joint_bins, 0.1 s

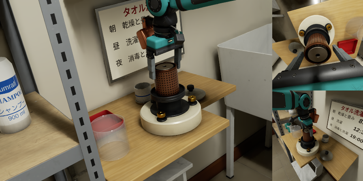R joints -6 1 97 -1 72 10, 704 65 191, 16 -1 -99, 7 100 0, 98. Camera 59 667 518, 74 -54 -40, -64 -75 -16

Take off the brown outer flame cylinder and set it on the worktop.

128 128 128 128 128 130 155
